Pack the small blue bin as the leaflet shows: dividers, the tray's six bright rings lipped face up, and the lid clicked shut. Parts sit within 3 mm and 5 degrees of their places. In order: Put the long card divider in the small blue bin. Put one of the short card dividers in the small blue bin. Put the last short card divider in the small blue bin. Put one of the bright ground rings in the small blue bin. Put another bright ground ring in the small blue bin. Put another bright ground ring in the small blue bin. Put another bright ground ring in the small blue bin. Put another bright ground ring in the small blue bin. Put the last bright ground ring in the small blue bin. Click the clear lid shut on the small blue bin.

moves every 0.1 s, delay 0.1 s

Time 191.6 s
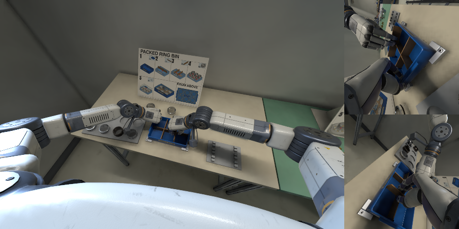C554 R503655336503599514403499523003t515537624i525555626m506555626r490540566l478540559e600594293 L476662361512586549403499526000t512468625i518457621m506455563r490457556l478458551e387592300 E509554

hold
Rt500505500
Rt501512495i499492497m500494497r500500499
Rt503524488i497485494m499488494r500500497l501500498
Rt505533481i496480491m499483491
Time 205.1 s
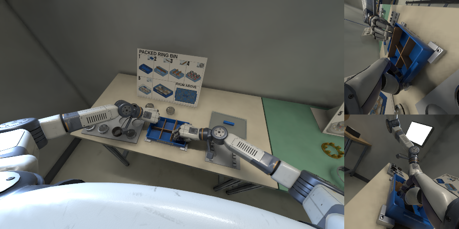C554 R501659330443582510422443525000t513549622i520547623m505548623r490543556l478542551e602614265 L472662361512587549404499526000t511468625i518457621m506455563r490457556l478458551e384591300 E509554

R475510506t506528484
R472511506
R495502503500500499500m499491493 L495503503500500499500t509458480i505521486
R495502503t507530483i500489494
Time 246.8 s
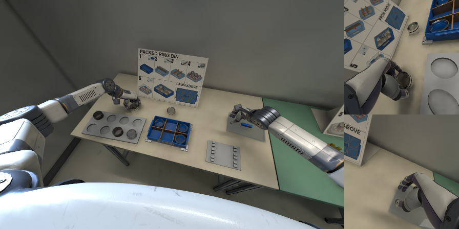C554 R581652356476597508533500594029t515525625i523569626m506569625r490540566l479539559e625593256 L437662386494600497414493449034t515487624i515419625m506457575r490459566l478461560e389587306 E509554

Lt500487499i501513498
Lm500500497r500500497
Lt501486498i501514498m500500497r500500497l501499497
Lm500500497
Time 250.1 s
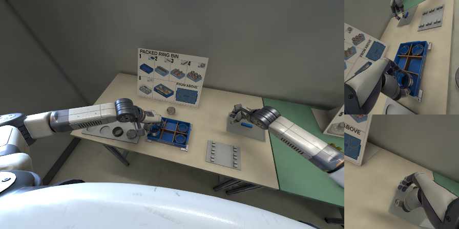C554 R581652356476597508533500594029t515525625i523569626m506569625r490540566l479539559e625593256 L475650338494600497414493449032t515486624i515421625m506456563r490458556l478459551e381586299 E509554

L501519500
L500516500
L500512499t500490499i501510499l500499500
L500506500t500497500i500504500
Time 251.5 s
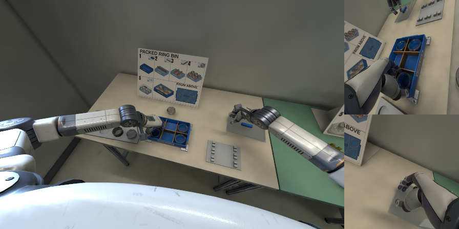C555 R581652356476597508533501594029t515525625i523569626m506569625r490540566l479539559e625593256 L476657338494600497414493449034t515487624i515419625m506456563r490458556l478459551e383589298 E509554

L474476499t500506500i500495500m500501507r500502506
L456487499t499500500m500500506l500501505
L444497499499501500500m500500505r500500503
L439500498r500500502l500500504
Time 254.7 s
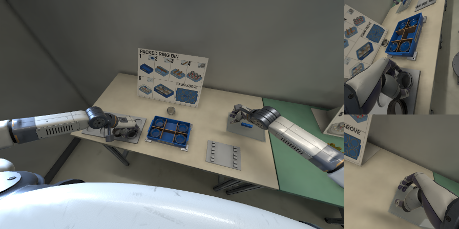C554 R581652356476597508533500594029t515525625i523569626m506569625r490540566l479539559e625593256 L443661338494600497414493449032t515486624i515421625m506457573r490460565l479461559e367573283 E509554

Lt501486498i502514498m500500497r500500497
Li501514498m500500497r500500497l501499498
Lm500500497l501499498
Lm500500497r500500497l501499498
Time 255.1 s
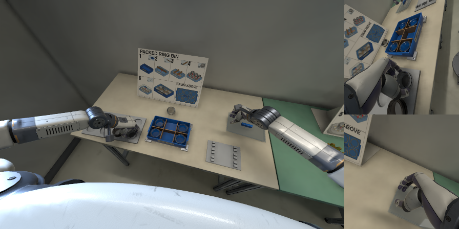C554 R581652356476597508533500594029t515525625i523569626m506569625r490540566l479539559e625593256 L442661338494600497414493449031t515485624i515422625m507456569r491460561l479460556e367573283 E509554

Lm500500497l500500498
L500494500m500500497r500499497l500500498
L500484500
L504472500m500499497r499499498l500499498
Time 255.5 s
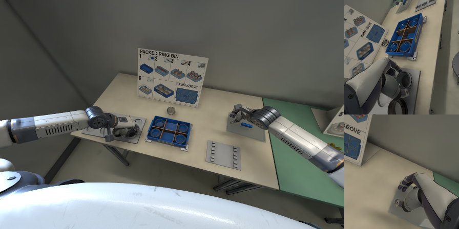C555 R581652356476597508533500594029t515525625i523569626m506569625r490540566l479539559e625593256 L443659338494600497414493449031t515485624i515422625m507456565r491459558l479460553e367573283 E509554

L510464499
L523467499
L537481498r500498499l500499499e510508518
L549494497
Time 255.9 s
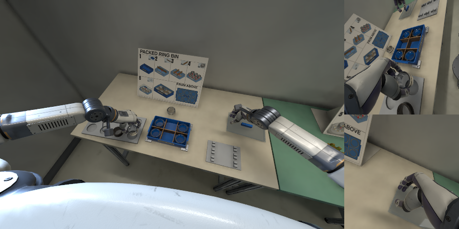C554 R581652356476597508533500594029t515525625i523569626m506569625r490540566l479539559e625593256 L449647338494600497414493449031t515485624i515422625m507455563r490459557l479459552e366570283 E509554

L553499496
L552500496
L552499496
L552499496499499499500
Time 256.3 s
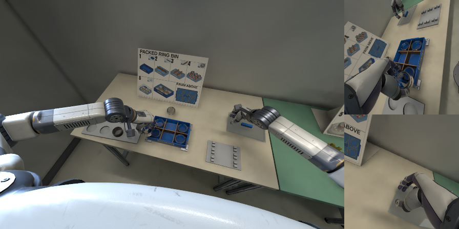C555 R581652356476597508533501594029t515525625i523569626m506569625r490540566l479539559e625593256 L469647336494600497414493449031t515485624i515422625m507455563r490457556l478458551e375579294 E509554

L551499496
L544502497500500500500
L533506497
L520507498
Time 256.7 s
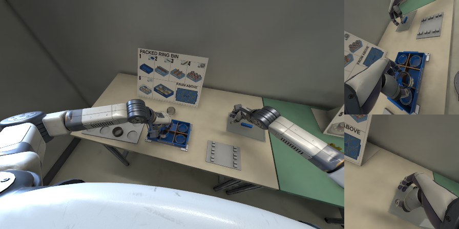C555 R581652356476597508533501594029t515525625i523569626m506569625r490540566l479539559e625593256 L489647334494600496414493449031t515485624i515422625m507455563r490457556l478458551e389590304 E509554

L508505498
hold
hold
hold
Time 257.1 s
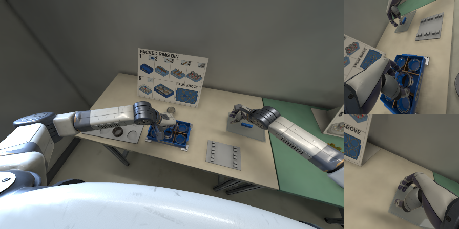C554 R581652356476597508533500594029t515525625i523569626m506569625r490540566l479539559e625593256 L492649334494600496414493449031t515485624i515422625m507455563r490457556l478458551e394593306 E509554

hold
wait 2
L500509500
L500518500e501504498
L500523500
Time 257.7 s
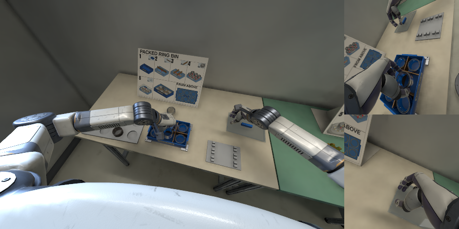C554 R581652356476597508533500594029t515525625i523569626m506569625r490540566l479539559e625593256 L492650334494600496414493449031t515485624i515422625m507455563r490457556l478458551e393594306 E509554

L500520501
L500516500
L500512499t500490499i501510499
L500506500t500497500i500504500
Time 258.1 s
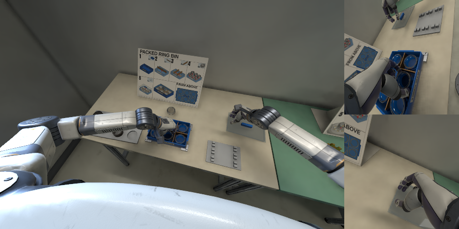C555 R581652356476597508533500594029t515525625i523569626m506569625r490540566l479539559e625593256 L492659334494600496414493449031t515485624i515422625m507455563r490457556l478458551e394596304 E509554

L500502500t500501500i500499500
Lt500501500i500498500
Lt500501500
hold
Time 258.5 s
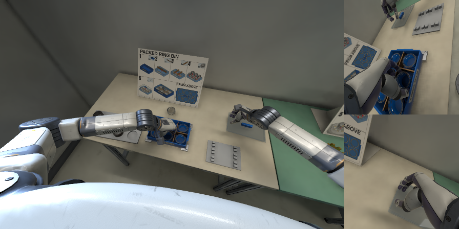C554 R581652356476597508533500594029t515525625i523569626m506569625r490540566l479539559e625593256 L492660334494600496414493449033t515486624i515422625m507455563r490457556l478458551e395597304 E509554

hold
L500489500
L500478501t500506500i500493500m500500501
L501470508501500500500t501509500i501490500m500501505r500503503l500500503
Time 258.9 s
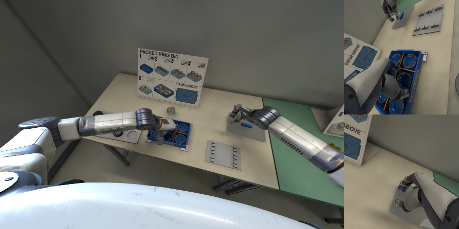C555 R581652356476597508533500594029t515525625i523569626m506569625r490540566l479539559e625593256 L492658334494600496414493449034t515487624i515420625m507455563r490457556l478458551e394597304 E509554

L502472517501500499500t500506500i500493500m500502507r500502506l501502505
L504481535502500498500i500498500m500501507r500501505l501503504
L505492551502500497500m500500506r500500503l501502504
L506499559502500496500r500500502l500500503e515493517
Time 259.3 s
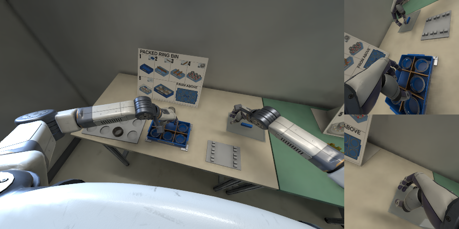C554 R581652356476597508533500594029t515525625i523569626m506569625r490540566l479539559e625593256 L493648344496600498414496449044t515494624i515412625m507457571r490459561l479460556e395592308 E509554

L505500560502500496500r500500502l500500503e517493517
L505500559503500496500m500500501r500500502e520495517
L505501557503500496500r500500502
L504509542502500497500r500500502
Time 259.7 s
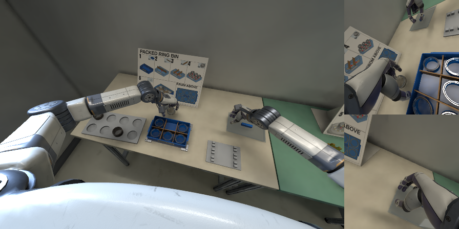C554 R581652356476597508533500594029t515525625i523569626m506569625r490540566l479539559e625593256 L496648368502600501414502449044t515494624i515413625m507457574r490459564l479461559e402590315 E509554

L502516527502500498500r500500502l500500501
L501514512
L500507504
hold
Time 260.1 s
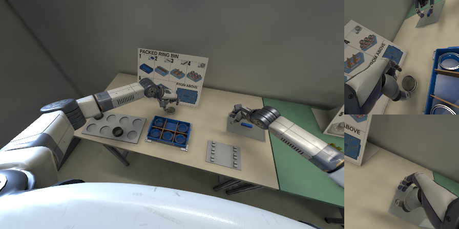C555 R581652356476597508533500594029t515525625i523569626m506569625r490540566l479539559e625593256 L497653378504600503414505449044t515494624i515413625m507457574r490460566l478461560e409591318 E509554

hold
hold
hold
hold
L499509500
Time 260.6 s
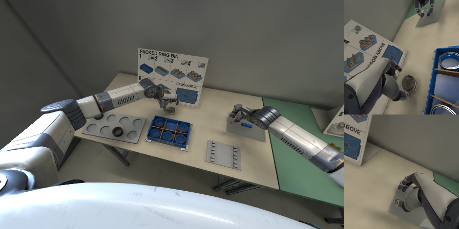C555 R581652356476597508533500594029t515525625i523569626m506569625r490540566l479539559e625593256 L497653378504600503414505449044t515494624i515413625m507457574r490460566l478461560e409591318 E509554

L498518501500500499500
L498522500
L499518501
L500511500
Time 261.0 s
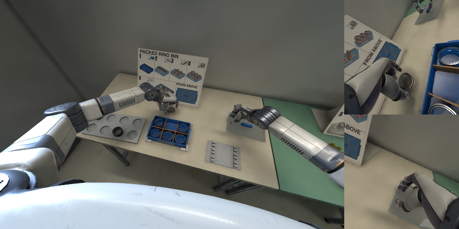C554 R581652356476597508533500594029t515525625i523569626m506569625r490540566l479539559e625593256 L496659379505600503414506449044t515494624i515413625m507457574r490460566l478461560e410594317 E509554

hold
hold
Lt500495500i500505500
hold
L500500500i500505500
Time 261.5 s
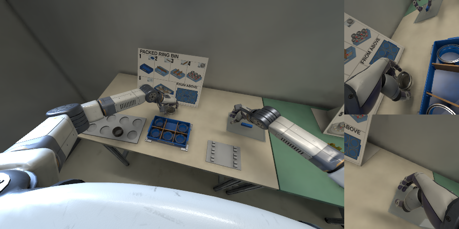C554 R581652356476597508533500594029t515525625i523569626m506569625r490540566l479539559e625593256 L496661379505600503414506449043t515493624i515414625m507457574r490460566l478461560e410595316 E509554

Lt500496500i500505500
Lt500496500i500505500
Li500505500
Lt500496500i500500499
Lt500498500i500503500
Lt501493499i501508499m500500498r500500498l501500498
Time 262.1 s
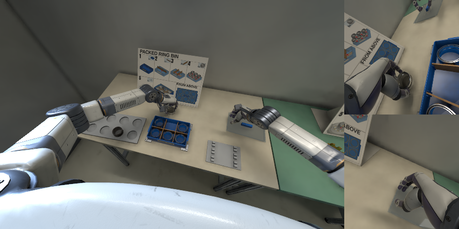C554 R581652356476597508533500594029t515525625i523569626m506569625r490540566l479539559e625593256 L496661379505600503414506449033t515487624i515420625m507457574r490460566l478461560e410595316 E509554

Lt501488499i501514499m500500497r500500497
Lm500500497l501500497
Lt501486498i501514498m500500497r500500497
Lm500500497r500500497l500500497
Lm500500497
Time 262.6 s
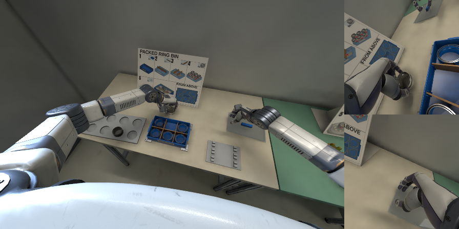C554 R581652356476597508533500594029t515525625i523569626m506569625r490540566l479539559e625593256 L496661379505600503414506449031t515486624i515422625m507457570r490460563l479461557e410595316 E509554

Lm500500497r500500497l500500498
Lm500500497l500499498
L500494500m500500497r500499497l500499498
L500484500
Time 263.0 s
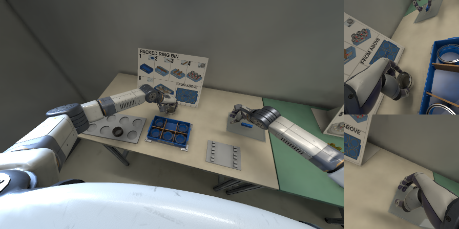C554 R581652356476597508533500594029t515525625i523569626m506569625r490540566l479539559e625593256 L496661379505600503414506449031t515486624i515422625m507457566r491460559l479460554e410595316 E509554

L500471498m500499498l500499498
L500461493t500487498r499499498
L500465480
L500479464499500500500e480491493
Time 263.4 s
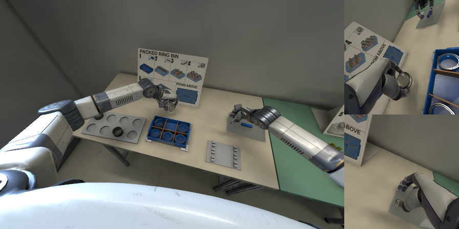C555 R581652356476597508533501594029t515525625i523569626m506569625r490540566l479539559e625593256 L496649376505600503414506449032t515486624i515422625m507456564r490458557l478459552e407591317 E509554

L500493453
L500498449
L500502455
L500505467
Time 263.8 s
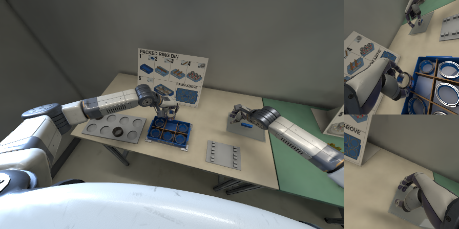C554 R581652356476597508533500594029t515525625i523569626m506569625r490540566l479539559e625593256 L496646358505600503414506449032t515486624i515423625m507456564r490458556l478459551e399590312 E509554

L500507479499500501500
L501505490
L501502498
hold
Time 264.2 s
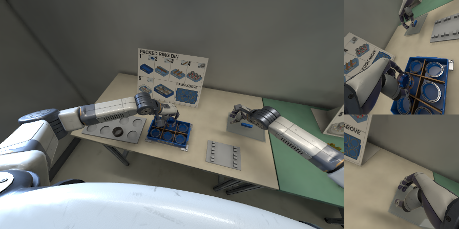C555 R581652356476597508533500594029t515525625i523569626m506569625r490540566l479539559e625593256 L496648351504600502414505449032t515486624i515423625m507456564r490458556l478459551e396593309 E509554

hold
L500500500
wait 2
L499509499
L499518499501500499500
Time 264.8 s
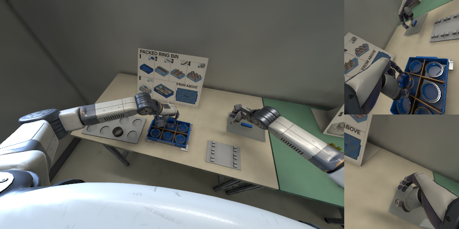C555 R581652356476597508533500594029t515525625i523569626m506569625r490540566l479539559e625593256 L496649351504600502414505449032t515486624i515423625m507456564r490458556l478459551e396593309 E509554

L499522499
L500520499
L500516500
L500512500t500490499i501510499m500499499r500499500
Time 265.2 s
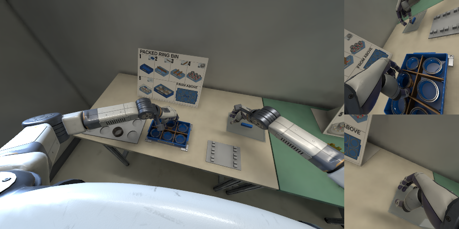C555 R581652356476597508533500594029t515525625i523569626m506569625r490540566l479539559e625593256 L496657350505600503414506449032t515486624i515423625m507456564r490458556l478459551e397596307 E509554

L500507500t500497500i501503500m500500499
L500503499t500501500i500499500m500501500r500501500
Lt500502500i500498500m500501501r500501500
hold
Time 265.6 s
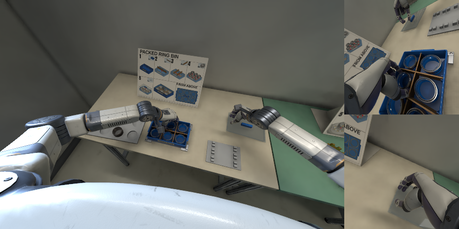C555 R581652356476597508533500594029t515525625i523569626m506569625r490540566l479539559e625593256 L496660350505600503414506449033t514487624i515421625m507456563r490458556l478459551e398598306 E509554

hold
L499491500
L499482500t501502500
L499473500t501502500
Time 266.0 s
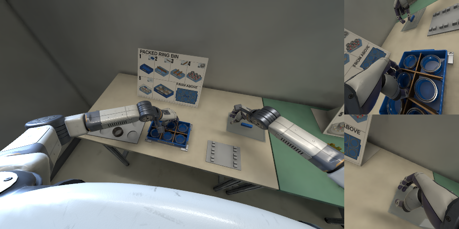C555 R581652356476597508533500594029t515525625i523569626m506569625r490540566l479539559e625593256 L496659350505600503414506449034t514487624i515420625m507456564r490459556l478459551e397597306 E509554

L498470500t501500500m500500505r500501504l500501501
L497470501t500499500m500500506r500501503l500502505e494485506
L497475501m500501507r500501507l500501504e494485506
L498485501m500500506e497491504
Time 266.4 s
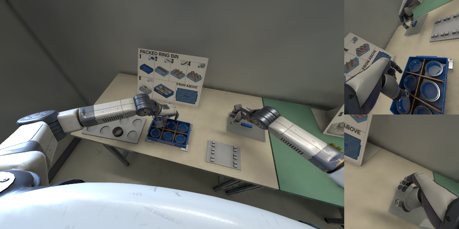C554 R581652356476597508533500594029t515525625i523569626m506569625r490540566l479539559e625593256 L495648351505600503414506449035t515488624i515420625m507456568r490460559l478460553e395592308 E509554

L499493500l501500502
Lr500500502
Lr500500502l500500502
Lm500500501l500500502
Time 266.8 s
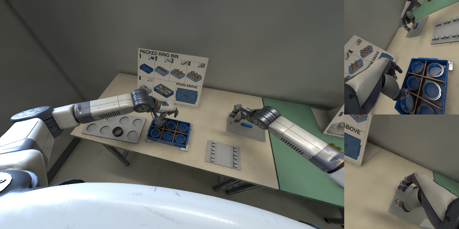C554 R581652356476597508533500594029t515525625i523569626m506569625r490540566l479539559e625593256 L495643351505600503414506449034t515487624i515420625m507456574r490460565l479460557e394590309 E509554

hold
hold
R513500498 L487498502505500501500t500503500i500496500l501500501
R527500496 L472496504509500501500
R542499494 L456495506514500501500
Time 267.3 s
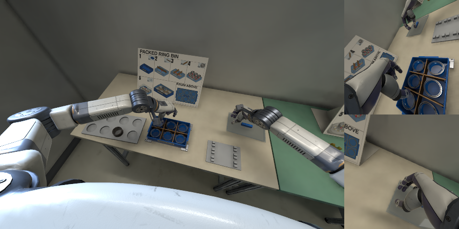C555 R584652355476597508533501594029t515525625i523569626m506569625r490540566l479539559e625592255 L491643351504600507414507449036t515489624i515418625m507456574r490460566l479460559e392589308 E509554

R548499493501501500500 L447494506517500501500
R545499494 L442493507518500501500
R535500495 L442493508518500501500
R520500498 L443493509518500501500
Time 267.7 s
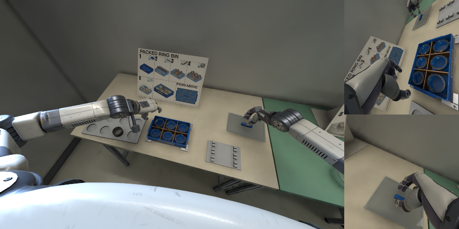C554 R602652353476597509534500594029t515525625i523569626m506569625r490540566l479539559e630586249 L470640355503595530414518452039t515490624i515416625m507456574r490460566l479460559e377583295 E509554

R508500500 L445494508518499501500
L454495507515499501500
R500500500 L467497504511500500500
L483499503
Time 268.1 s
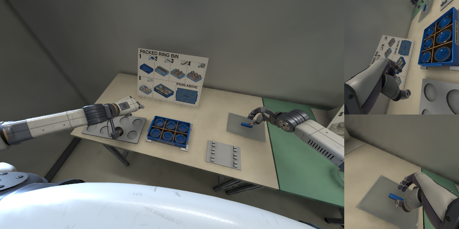C554 R606652353476597509534500594029t515525625i523569626m506569625r490540566l479539559e632584248 L450637359502586551414527457039t515490624i515416625m507456574r490460566l479460559e366574280 E509554

R501501500
L500500501
hold
hold
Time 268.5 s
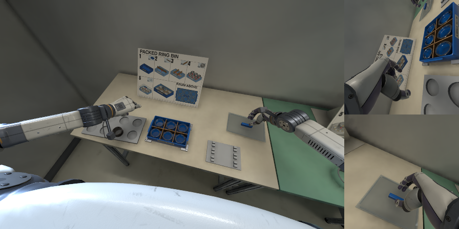C555 R606652353476597509534500594029t515525625i523569626m506569625r490540566l479539559e631584248 L447637359502585553414529458039t515490624i515416625m507456574r490460566l479460559e365572277 E509554

hold
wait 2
R499500500
hold
hold
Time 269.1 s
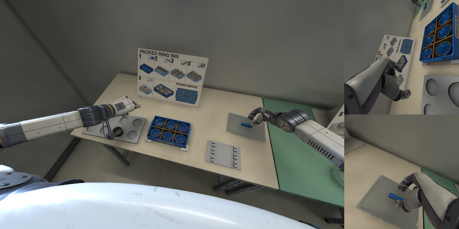C555 R606652353476597509534500594029t515525625i523569626m506569625r490540566l479539559e631584248 L447637359502585553414528457039t515490624i515416625m507456574r490460566l479460559e365572277 E509554

hold
R500507500500500501500t500501500m500499500
R500515500500501501500
R500520500
R500519500
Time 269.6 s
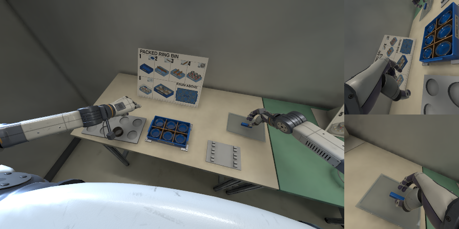C554 R605656353475596509535500594028t515525625i523569626m506569625r490540566l479539559e631586248 L447637359502585553414529457039t515490624i515416625m507456574r490460566l479460559e365572277 E509554

R500517500
R499514500
R500509500
hold
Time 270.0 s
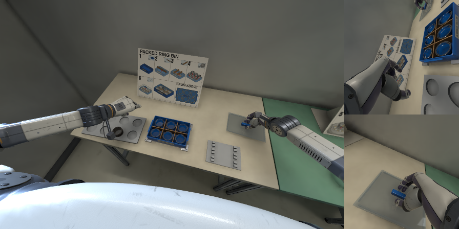C554 R605662353475596509535500594028t515525625i523569626m506568625r490540566l479539559e629589249 L447637359502585553414528457039t515490624i515416625m507456574r490460566l479460559e365572277 E509554

hold
Rt500506500i500495500m500495500
hold
Ri500494500m500495500
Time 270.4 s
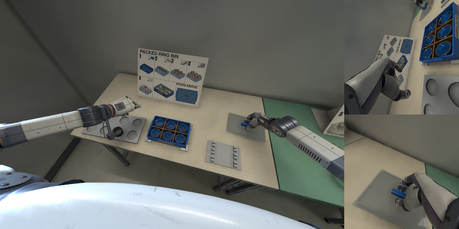C554 R605662353475596509535500594023t515528625i523566626m506566625r490540566l479539559e629589249 L447637359502585553414529457039t515490624i515416625m507456574r490460566l479460559e365572277 E509554

Rt500505500i500494500m500495500
Rt500505500i500494500m500495500
Rt500505500i500494500m500495500
Rt500500499i500499500m500494500
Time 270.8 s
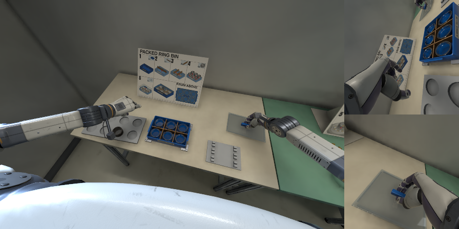C554 R605662353475596509535500594012t515533625i524560626m506560626r490540566l479539559e629589249 L447637359502585553414528457039t515490624i515416625m507456574r490460566l479460559e365572277 E509554

Rt500505499i500497499m500498499
Rt501510497i499496498m500497498r500500498l500500498
Rt501515496i499494498m500497498r500500497
Rt501513496m500496498l501500497
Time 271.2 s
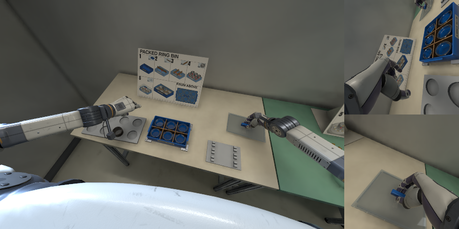C554 R605662353475597509535500594010t515534625i524559626m506559625r490540565l479539558e629589249 L447637359502585553414529457039t515490624i515416625m507456574r490460566l479460559e365572277 E509554

Rt501513496i499493498m500495498r500500497
Rr500500497l501501498
Rl500500498
Rr500500497l500500498
hold
R500493500r500501497l500501498
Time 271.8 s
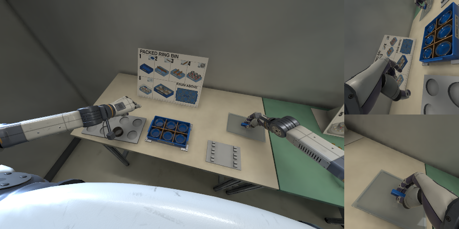C554 R605662353475596509535500594009t515534625i524559626m506559625r490540560l479540555e629589249 L447637359502585553414529457039t515490624i515416625m507456574r490460566l479460559e365572277 E509554

R500481500e506488499
R498466500
R494454500m499494497r500501498l500501498
R482456498
